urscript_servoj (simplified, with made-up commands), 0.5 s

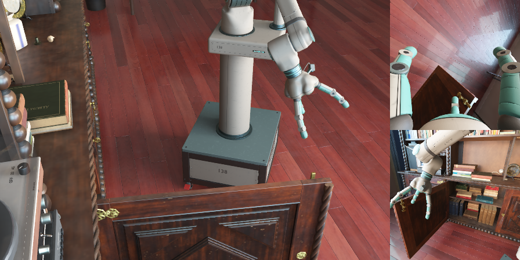R joints -30 39 12 67 36 50 -30, 618 426 868, 2 52 -85, 77 54 35, 184, tips 0 -106 179, 91 53 179, -91 53 179. Camera 1996 415 1763, -77 -25 -59, -29 96 -2
servoj([-0.5245, 0.6815, 0.2133, 1.1653, 0.6207, 0.8652, -0.5274])
rq_move(0)
set_thumb([0.000, -0.106, 0.179])
set_index([0.091, 0.053, 0.179])
set_middle([-0.091, 0.053, 0.179])

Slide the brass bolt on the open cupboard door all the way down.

servoj([-0.4829, 1.0217, 0.1272, 0.8012, 0.7499, 0.8373, -0.3283])
